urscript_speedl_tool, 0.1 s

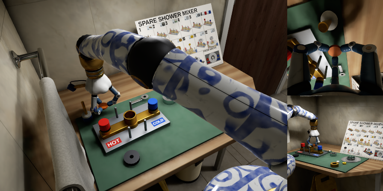R -188 521 576, -1 100 0, 28 0 96, 31, tips 0 -25 132, 20 12 131, -20 11 131. Camera 566, -4 64 77, 100 6 0

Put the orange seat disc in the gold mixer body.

speedl(in_tool([-0.144, -0.070, -0.134, -0.02, 0.01, -1.48]), a=5)
rq_move(205)
set_thumb([0.000, 0.000, 0.000])
set_index([-0.009, -0.009, 0.000])
set_middle([0.000, 0.000, 0.000])
